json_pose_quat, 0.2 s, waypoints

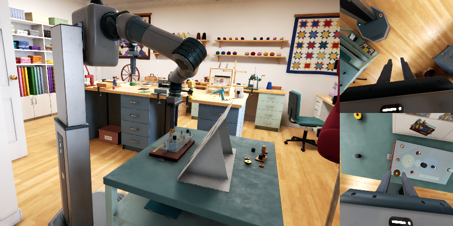R 319 -374 96, 0 0 -100, -87 -49 0, 37. L 440 279 339, 0 0 -100, 21 98 0, 31. Base. Camera -433 -1224 442, 63 74 -24, 77 -64 4
{"right": {"position": [0.319, -0.374, 0.096], "rotation": [0.002, -0.863, 0.505, -0.001], "gripper": 0.037}, "left": {"position": [0.440, 0.279, 0.339], "rotation": [0.001, -0.105, -0.994, -0.002], "gripper": 0.031}, "base": [0.000, 0.000, 0.000]}

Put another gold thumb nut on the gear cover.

{"right": {"position": [0.346, -0.382, 0.125], "rotation": [0.002, -0.890, 0.456, -0.001], "gripper": 0.048}, "base": [0.000, 0.000, 0.001]}
